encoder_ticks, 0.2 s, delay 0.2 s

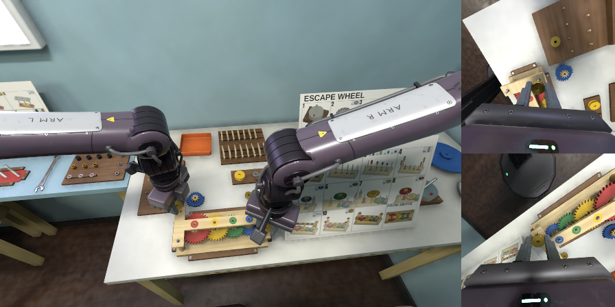R joints 112 33 -125 128 -61 1 -150, 342 -123 122, -1 0 -100, 49 87 0, 26. L joints 101 31 -114 109 -70 3 51, 429 112 122, 0 0 -100, 90 -43 0, 27. Torso joints 819. Base. Head -6 49. Camera 133 -8 667, 65 -7 -75, -10 -99 0
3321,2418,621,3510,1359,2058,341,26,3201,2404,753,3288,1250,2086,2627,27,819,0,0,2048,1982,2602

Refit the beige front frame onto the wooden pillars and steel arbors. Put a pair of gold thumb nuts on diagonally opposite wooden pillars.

3285,2406,602,3489,1380,2020,328,18,3171,2399,738,3275,1274,2053,2618,18,819,0,0,2048,1982,2602
